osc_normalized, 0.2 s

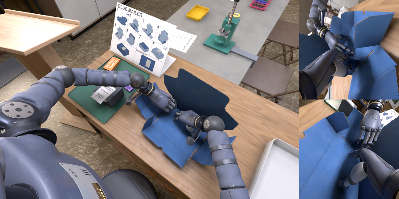R 530 3 15, 1 1 -100, 7 100 1, 96, tips 17 -8 122, 21 106 124, 3 108 124, -13 107 121, -28 104 102. L 541 133 41, 43 -11 -89, 2 99 -11, 0, tips 18 -51 119, 22 -64 123, 4 -61 119, -12 -81 122, -28 -83 109. Base. Camera 213 -135 794, 34 41 -85, 73 -68 -4

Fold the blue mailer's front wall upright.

[-0.039, -0.021, 0.121, 0.012, 0.000, -0.003, -0.59, -0.004, 0.107, 0.016, 0.003, -0.061, 0.006, -0.002, -0.037, -0.006, 0.000, -0.069, 0.002, 0.003, -0.049, 0.028, 0.000, 0.000, 0.000, 0.000, 0.000, 0.000, 1.00, 0.000, 0.000, 0.000, 0.000, 0.000, 0.000, 0.000, 0.000, 0.000, 0.000, 0.000, 0.000, 0.000, 0.000, 0.000, 0.000, 0.000, 0.000]
